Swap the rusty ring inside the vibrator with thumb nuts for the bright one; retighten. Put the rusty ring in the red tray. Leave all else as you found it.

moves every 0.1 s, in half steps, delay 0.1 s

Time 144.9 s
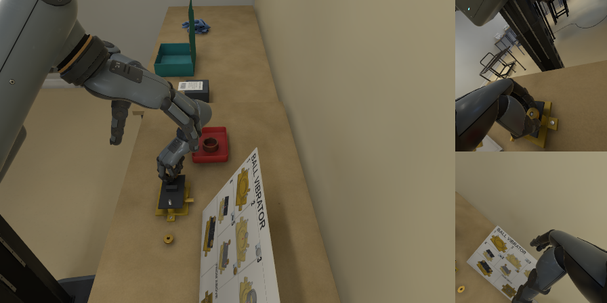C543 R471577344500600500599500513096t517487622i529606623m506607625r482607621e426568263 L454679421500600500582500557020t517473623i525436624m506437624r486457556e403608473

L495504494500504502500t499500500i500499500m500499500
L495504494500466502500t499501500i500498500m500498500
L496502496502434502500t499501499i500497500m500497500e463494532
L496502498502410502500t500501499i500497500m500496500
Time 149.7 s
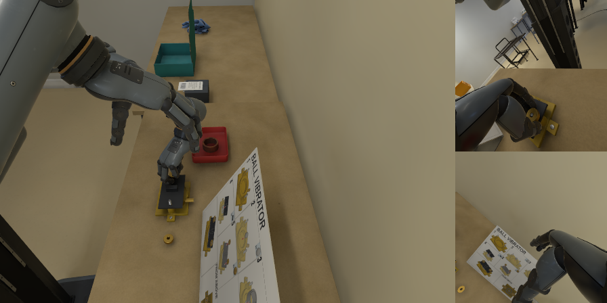C543 R471577344500600501599500513096t517487622i529606623m506607625r482607621e426568263 L454680421500600501532499595029t517478623i525432625m506434623r487458557e388608483

L500500498500396500500t500500501m500497500
L502498500500404500500t500498500
L502498498500406500500t500498500i500497500m500498501r500501504e429514514
L500498498500406498500t500499500r500501505e419558495
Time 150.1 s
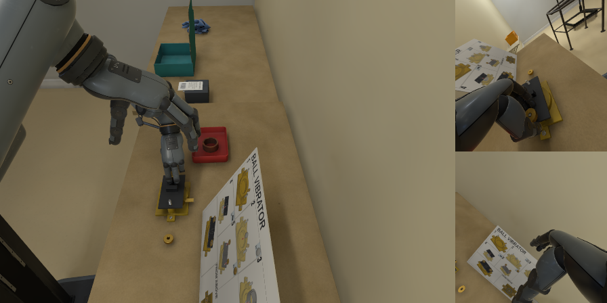C543 R471577344500600501599500513096t517487622i529606623m506607625r482607621e426568263 L454680421498600501449498586031t517478623i526431625m506430623r487458557e373607489

L500496500500406498500m500498501r500502506
L502496502500400498500r500501506e429594459
L504496502502394496500r500500505
L502496504502388498500
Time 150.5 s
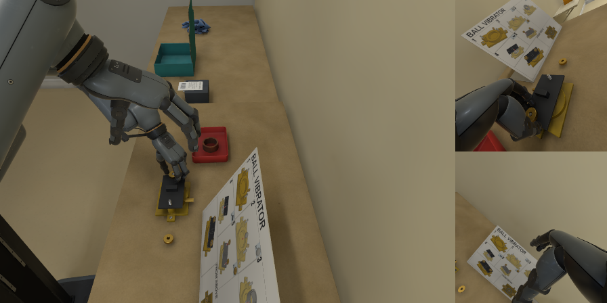C543 R470577344500600500599500513096t517487622i529606623m506607625r482607621e426568263 L453680420498600500408498540033t517478623i526428625m506429624r487460564e358626481

L502496504502390498500t500498500i500503500m500502500
L502498504502402498500t500495500i500505500m500504500r500500501
L500498502502420500500m500504500e519556430
L500498502502454500500t500496500i500505500m500504500
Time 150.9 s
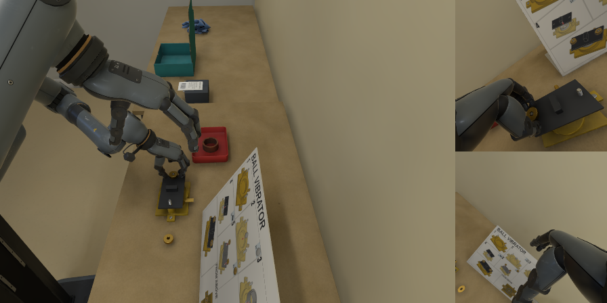C543 R470577343500600500599500513096t517487622i529606623m506607625r482607621e426568263 L454680420499600499406499467027t517475623i525432625m506431624r487460566e358644463

Lt500497500i500505500m500504500
L498498502502496500500t500501500i500501500m500499500
Lt500493498i500503499m500502499r500500499
Lt501486496i500506498m500505498r500500497
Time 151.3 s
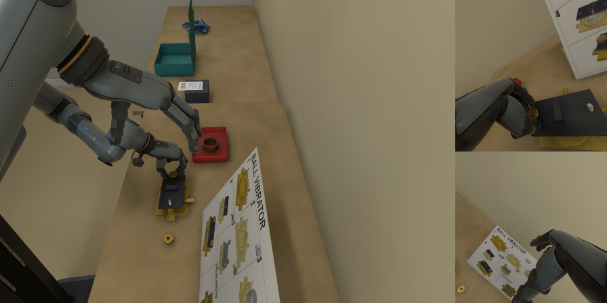C543 R470577344500600500599500513096t517487622i529606623m506607625r482607621e426568263 L454680420499600500411499454024t517474624i525434625m506433624r487460567e359645461

L500500500500504500500t501483495i499509497m500508497
L500500502500530500500m500506498r500500497
L500500502500562500500t501489498i499507498m500504499r500500497
L500500500500588498500t502488497m500504499r500500497
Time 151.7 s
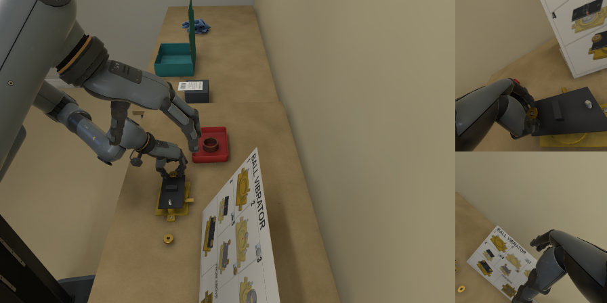C543 R470577343500600501599500513096t517487622i529606623m506607625r482607621e426568263 L454680420499600500405499469020t517472623i525435624m506435624r487460563e357640467

L500500498500604498500t502486496i499508498m500505498r500500497e502410590
L500502498500608500500t502484496i499509498m500506498r500500497
L500504496498608500500t502483496m500507498
L497504494498600500500r500499497
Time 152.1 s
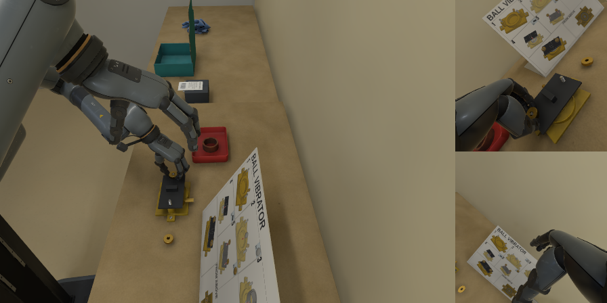C543 R470577344500600500599500513096t517487622i529606623m506607625r482607621e426568263 L454680421500600501415499553020t516472623i525436624m506435624r487460559e362619485

L498504496498594502500t503483495
L498504498498592502500e567454507
L498504498498594502500m500506498r500499499
L498504496498596502500
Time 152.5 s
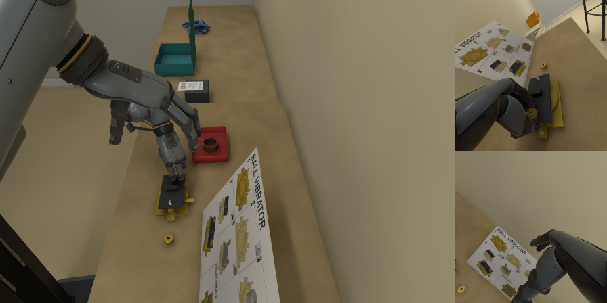C543 R470577344500600500599500513096t517487622i529606623m506607625r482607621e426568263 L454680421500600502461499592020t517472623i525436624m506436624r487459557e376608488

L498504496498602502500
L498504496498608502500
L498504496498610502500
L498504496498608502500
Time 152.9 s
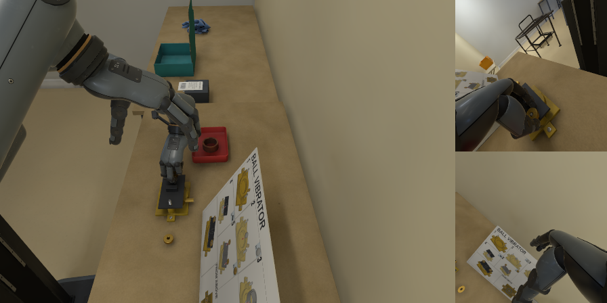C543 R470577344500600500599500513096t517487622i529606623m506607625r482607621e426568263 L454679421501600500536499593020t517472623i525436624m506436623r487458557e393611479

L497504494500596502500
L497502494502574502500t501487497i500505499m500503499r500499500
L497504494500542502500t500496499i500501500m500501500r500499500
L495504494500508502500t499500500i500499500m500499500r500501500
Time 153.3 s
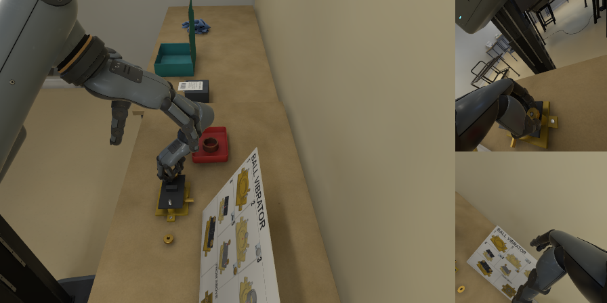C543 R471577344500600500599500513096t517487622i529606623m506607625r482607621e426568263 L454679421500600500585500553020t518473624i525436625m506437623r486457557e403612471

L496504496500468502500t499501500i500499500m500498500r500501500
L498504496500436500500t499501500i500498500m500497500
L498502498500412500500t500501500i500497500m500496500e440496545
L496500498500396500500t500503500i501494500m500495501r500500502
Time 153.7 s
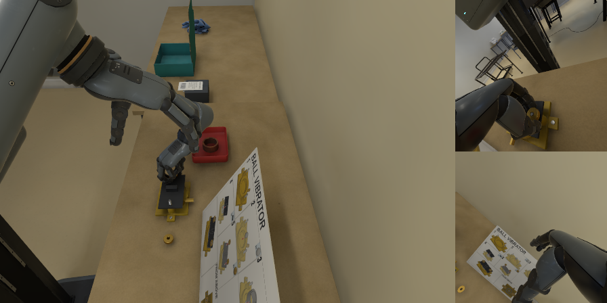C543 R471577343500600501599500513096t517487622i529606623m506607625r482607621e426568263 L454680420500600500563500577026t517477624i525435625m506435623r487458557e395612477

L496500500500390500500m500495501r500501505
L498498498500390500500i500495500r500501507e420480545
L500500498500396500500t500500499m500495501r500502506
L500500498500400500500t500499500i500499500r500501505e428494524
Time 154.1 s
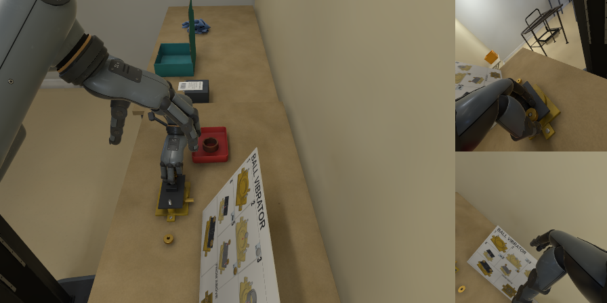C543 R470577344500600500599500513096t517487622i529606623m506607625r482607621e426568263 L454680421499600501487499599033t517479624i526429625m506430624r487459562e378608487

L500500498498404500500m500499500e425522510
L500498498498406498500
L500498498500404498500r500500501e431570477
L502496500500400498500
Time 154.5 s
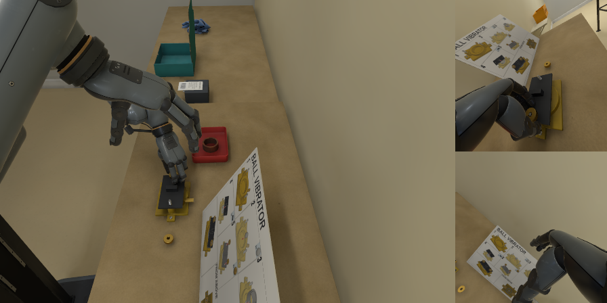C543 R470577344500600500599500513096t517487622i529606623m506607625r482607621e426568263 L454680421498600500420498560033t517478624i526428625m506428625r487460566e364617486

L502496502502394498500
L502498502502388498500
L502498502502392498500t500495500i500504500m500504500
L500498502502408500500m500505500
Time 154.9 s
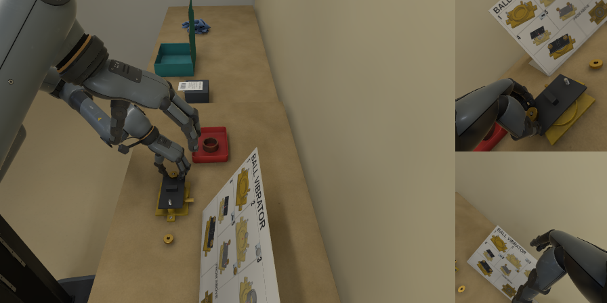C543 R470577344500600500599500513096t517487622i529606623m506607625r482607621e426568263 L454680421499600499401499484032t517477624i526429625m506429624r487460566e356639470

L500500500502432500500t500495500i500504500m500505500
L500500500502464500500t500495500i500505500m500505500
Lt500501500m500504500
Lt500498499i500501500m500501500
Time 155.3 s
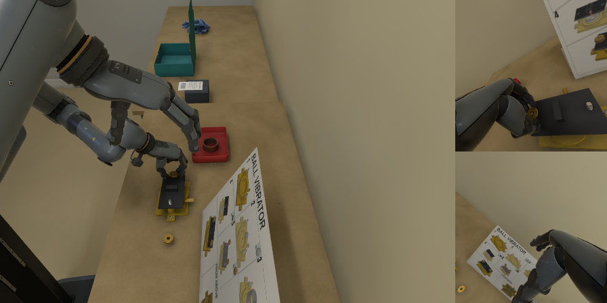C543 R470577343500600500599500513096t517487622i529606623m506607625r482607621e426568263 L454680420500600500411499455023t517473624i525433625m506434625r487460566e358645461

Lt501491498i500503499m500503499r500499499
L500500500500512500500t501483495i500506498m500505497r500500497
L500500500500540500500t502480495i499508498m500507497
L500500500500570500500r500500497e485448568
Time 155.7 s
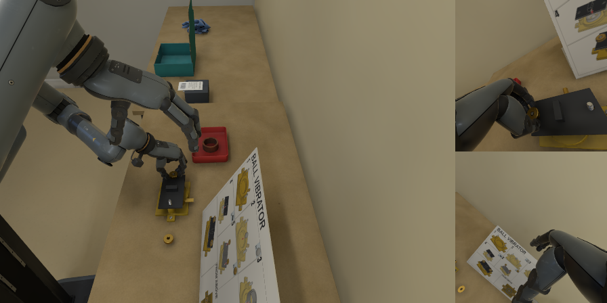C543 R470577343500600501599500513096t517487622i529606623m506607625r482607621e426568263 L454680420499600500408499462021t516472623i525434624m506436624r487460565e357643464

L502500500500592498500t502486496i499507498m500505498r500500497
L502500498500604498500r500500497
L499502494498608500500t502484496i499508498m500506498r500500497
L499504492498606502500t502482495i499509498m500507498r500500497
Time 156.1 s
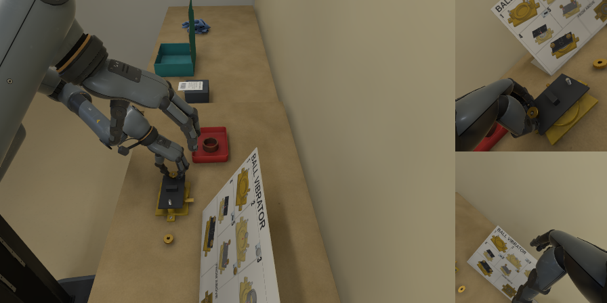C543 R470577344500600500599500513096t517487622i529606623m506607625r482607621e426568263 L454680421500600501409499541020t516471623i525434624m506435624r487460561e359624482

L497504494498600502500
L498504498498594500500m500508497r500499498
L498504498498592500500
L498504496498594502500
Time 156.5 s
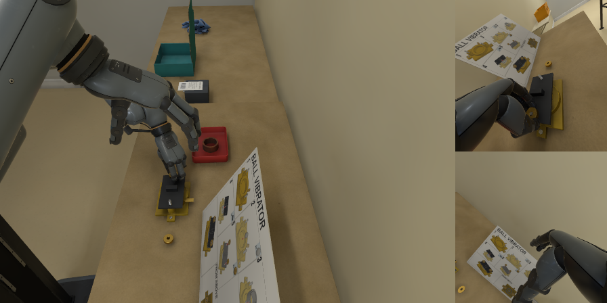C543 R470577344500600500599500513096t517487622i529606623m506607625r482607621e426568263 L454680422501600501458499591019t516471624i525436624m506436624r487459558e374607489

L497502494498600502500r500499499
L497502494498606502500
L497504494498610502500
L497504494500612502500
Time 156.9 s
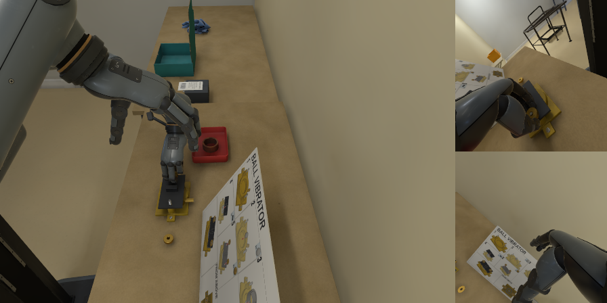C543 R471577344500600500599500513096t517487622i529606623m506607625r482607621e426568263 L454680422501600500534500594019t517472624i525436624m506436624r487458557e390610481

L495502494500604504500
L495502494502588504500
L495502494502562502500t500490498i500503499m500503499
L495502494502530502500t499500500i500499500m500499500
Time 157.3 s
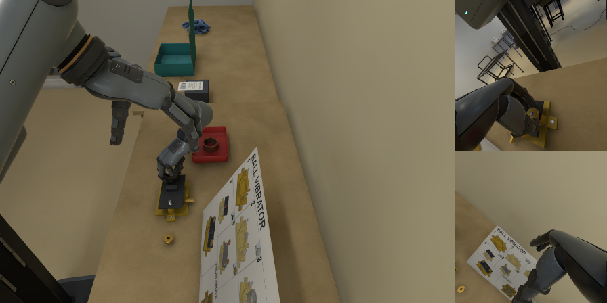C543 R471577344500600500599500513096t517487622i529606623m506607625r482607621e426568263 L455680421500600500582500558019t518472624i525436624m506437624r487458557e403611472

L495504494502492502500t499501500
L495504494500454502500t500501499i500498500m500498500
L496502496500424500500t500500499i500498500m500497500
L496502500502404500500t500500499i500497500m500496500e433498548
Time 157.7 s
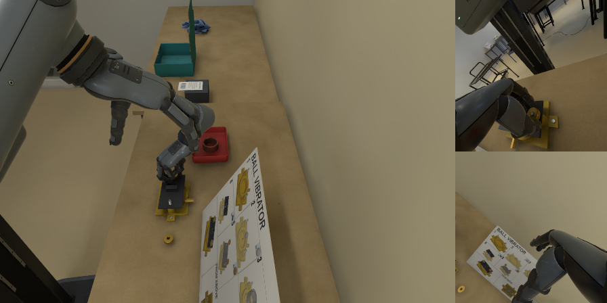C543 R471577343500600501599500513096t517487622i529606623m506607625r482607621e426568263 L454680420500600500571500571025t517476624i525434624m506435624r487458557e398612476

L494500503500394502500t501502499i500495500m500495500r500501504
L496500500500390502500t501502500m500495501r500501505
L498500498500392500500m500495501r500502506e420478543
L500500498500398500500t500500501m500495501r500501506
